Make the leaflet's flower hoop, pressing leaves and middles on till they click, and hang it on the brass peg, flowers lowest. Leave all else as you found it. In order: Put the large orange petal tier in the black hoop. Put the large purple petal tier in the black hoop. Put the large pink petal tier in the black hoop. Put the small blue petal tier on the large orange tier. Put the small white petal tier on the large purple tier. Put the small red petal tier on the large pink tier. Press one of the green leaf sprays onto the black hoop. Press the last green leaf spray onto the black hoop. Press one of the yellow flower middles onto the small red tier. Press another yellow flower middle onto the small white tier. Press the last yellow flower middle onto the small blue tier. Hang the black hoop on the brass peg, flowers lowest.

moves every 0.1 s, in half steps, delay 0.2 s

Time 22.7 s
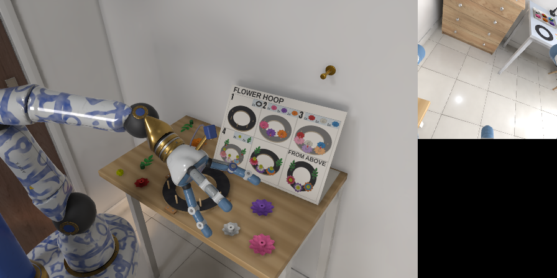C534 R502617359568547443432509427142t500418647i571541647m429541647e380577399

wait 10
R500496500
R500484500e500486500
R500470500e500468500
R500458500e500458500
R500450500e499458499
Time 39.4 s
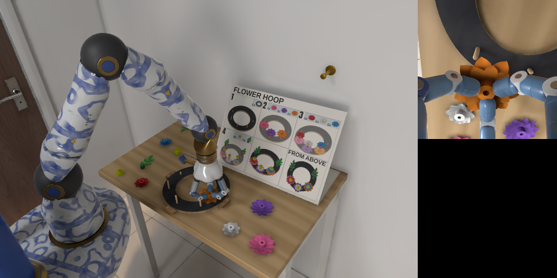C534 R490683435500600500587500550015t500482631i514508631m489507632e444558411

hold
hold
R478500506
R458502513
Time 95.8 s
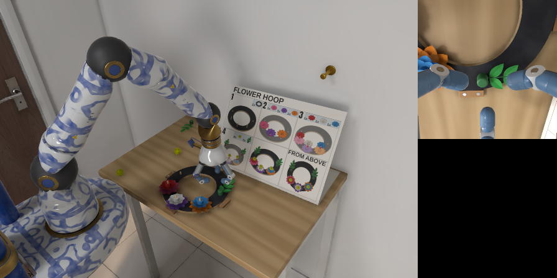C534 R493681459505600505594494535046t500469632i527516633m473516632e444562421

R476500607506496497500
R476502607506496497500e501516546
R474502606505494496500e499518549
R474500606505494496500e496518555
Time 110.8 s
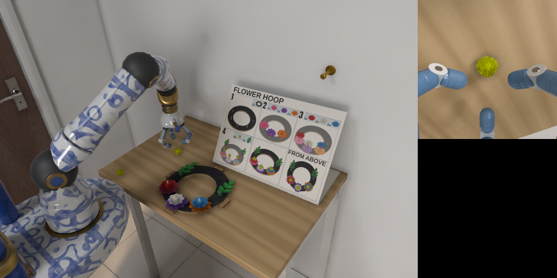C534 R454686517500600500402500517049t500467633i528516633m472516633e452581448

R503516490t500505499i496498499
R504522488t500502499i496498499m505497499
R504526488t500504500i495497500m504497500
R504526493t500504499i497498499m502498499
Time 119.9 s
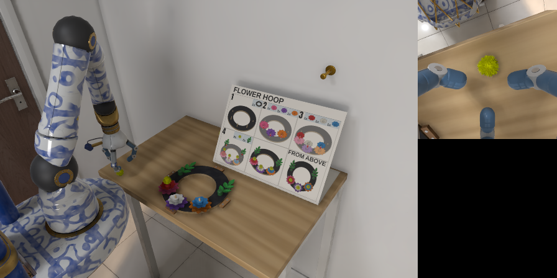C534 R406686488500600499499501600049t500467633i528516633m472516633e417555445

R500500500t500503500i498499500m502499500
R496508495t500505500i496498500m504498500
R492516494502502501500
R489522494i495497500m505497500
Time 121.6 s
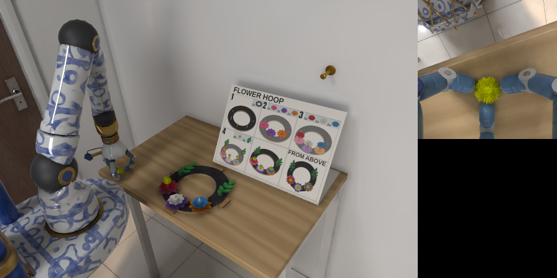C534 R403695487500600500500500600029t500478632i519511632m480511632e416559453

Rt500503500i496498500m504498500
Rt500501499i496498498m504498498
Rt500501498i496497497m504498497
hold
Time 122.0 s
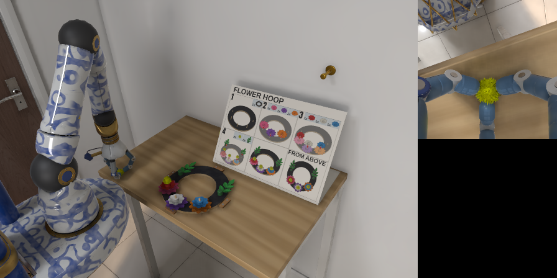C534 R403695487500600500500500600022t500482633i516510633m483509633e416559453

hold
Rt500502499
Rt500503498i496498497
R500496500i495498497m505498497
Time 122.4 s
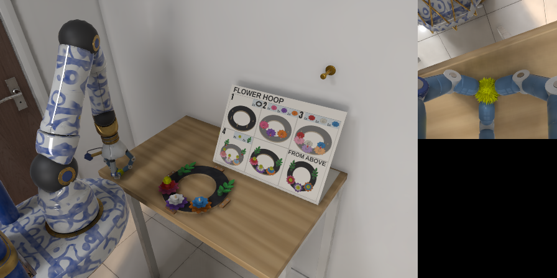C534 R403695487500600500500500600021t500481632i516509632m484509632e416559453

R500476500t500504498i494497496m506497497
R503452499m506497496
R514432490500504500500t500505498i493496496m507496496
R532426478500508500500t500505497i492495495m508496495
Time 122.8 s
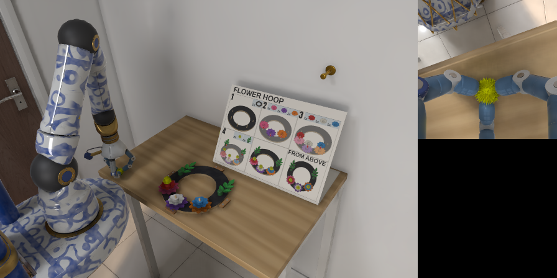C534 R403693487500600500500500600021t500481632i516509632m484509632e416558451

R556446462500512500500t500506497
R577474448499518502500t500506496i491494494m509495494
R587492441499520502500t500507496i490494493m510495494
R588498440500520500500m511494493
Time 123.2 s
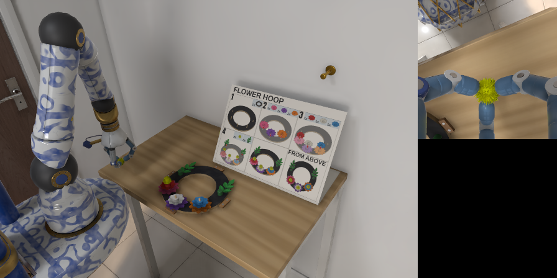C534 R412679480500600501507499600021t500482632i516509632m484508632e414549431

R588500440498520499500t500508495i489493492
R589500438498522499500m512494492
R590500439498522499500t500509494i488492491
R589500438499520497500t500510494i487492490m513493491
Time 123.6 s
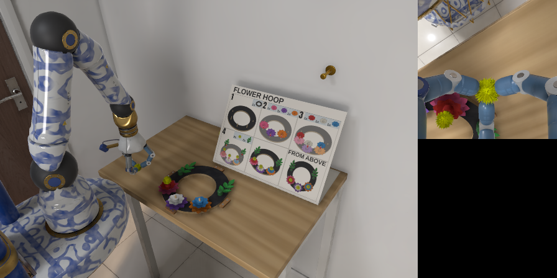C534 R429678469499600501520499598020t500482632i516509632m484508632e416548425

R588500440499520497500
R588500440498520499500t500511493i486491489m514492490
R587500442498520499500e535510471
R582504446499520497500i485490488m516491489
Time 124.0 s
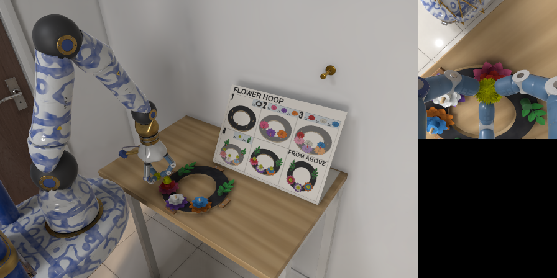C534 R450678454499600501537499593020t500482632i516509632m484508632e422549417

R562512458499516497500t500512492i484490487m516491488
R542520472498512499500
R521514486t500513491i483489486m517491487
Rm518490486
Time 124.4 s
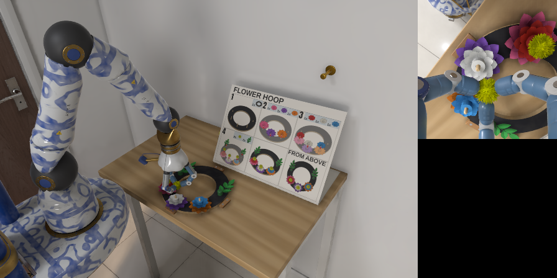C534 R464680444499600501548499588020t500482632i516509632m484508632e428551413

Rt500514490i482488484m519490485
hold
R498500499
R483500498
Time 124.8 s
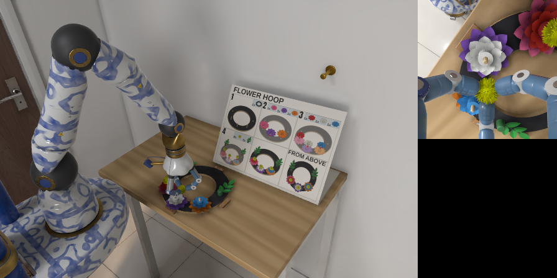C534 R467681442500600501550500587020t500482632i516509632m484508632e430553413

R468502497
R470508498
R480512499i482488485m518490486
R491516500
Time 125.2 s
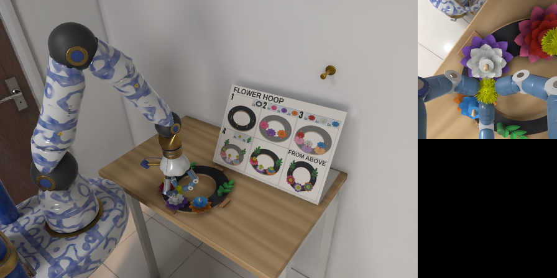C534 R463682442500600500550500587020t500482632i516509632m484508632e428552413

R497516501
R500516500
R500518500
R500518500
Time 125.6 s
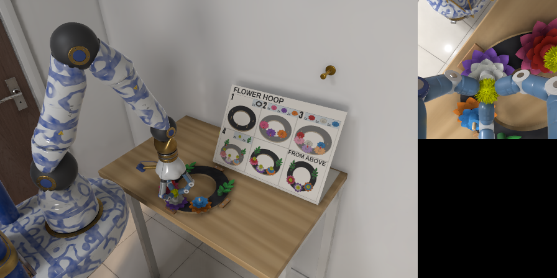C534 R461685442500600501550500587020t500482632i516509632m484508632e431553415

R500518500
R500518500t500515490i480489484m521489484
Rt500517490i478488482m522488483
R498508499t500517490m523488483
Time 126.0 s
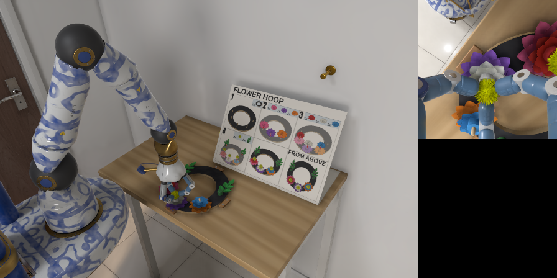C534 R461687442500600501550499587021t500481631i516509631m483508631e432553415

R498500499
R500498500t500517489i478487481m523488482
hold
R500500500
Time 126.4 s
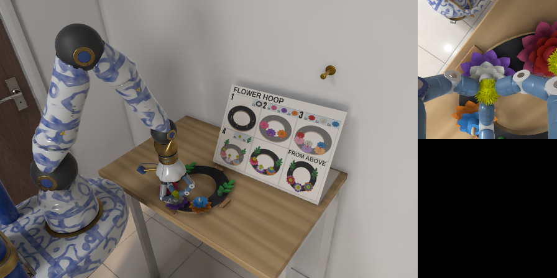C534 R461686442500600500550500587021t500482632i516509632m484509632e431553415

Rt500514490i481489484m520489484
Rt500513491i481489485m519490485
R500496500i482489485m519490486
R500492500t500510494i486492490m515492490
R500492500
Rm514492490
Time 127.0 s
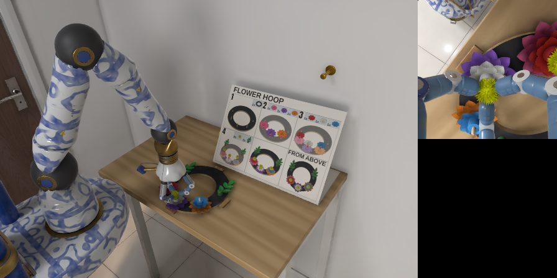C534 R461686442500600500550500587021t500482632i516509632m484509632e431553415

Rt500511493i484491488m516491488
Rt500510494i485491489m515492489
Rt500508495i488493491m512493491
R500504500t500503498i496497497m505498497
R500506500t500499500i501500500m499500500
R500502500t500498500i501501500m499501500
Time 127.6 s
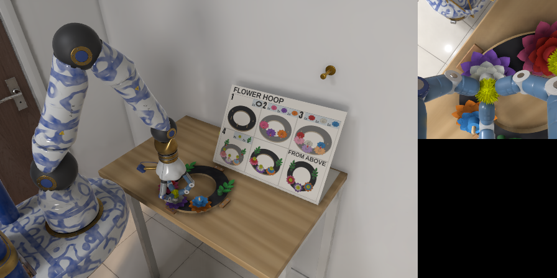C534 R461685442500600500550500587021t500482632i516509632m484509632e430553415

R500492500t500498500i502501500m498501500
R500474504t500497500i502502500m497502500
R503458515501500498500t500494500i505503500m495503500
R513464549502500496500t500489501i510506500m491506500
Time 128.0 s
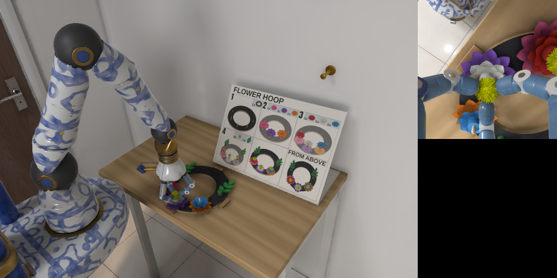C534 R461685442500600500550500587023t500480632i517510632m483509632e430553415

R522480584502500496500t500490501i510505501m491506501
R526494602500500496500
R527498604501500494500
R526500606503500495500e536526544
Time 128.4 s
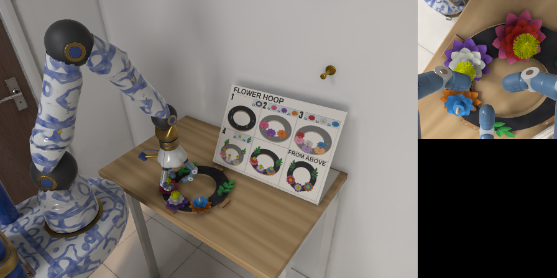C534 R463679452502600501550498587042t500471633i525514632m475514632e427551417

R526500606503500495500
R526500606504500493500
R527500604504500493500
R527500604504500493500
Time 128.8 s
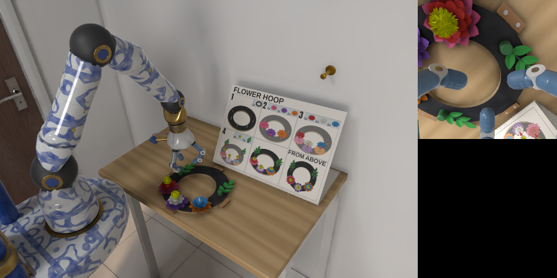C534 R469678475505600502550496587048t500468633i528516633m472516633e435557428

R527502604504500493500
R526502606504500493500
R529500605504500493500
R537500603504500493500
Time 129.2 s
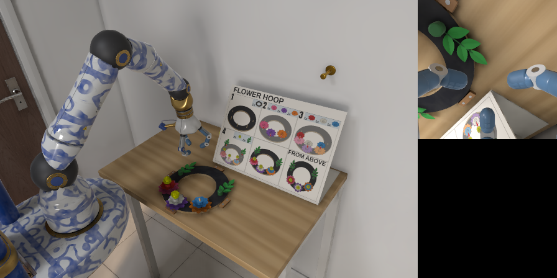C534 R476678501510599503550492586049t500468633i528516633m472516633e441567444

R547502596504498493500
R560502588504498493500
R573504581504500493500e527578548
R576516571505500491500e528588546
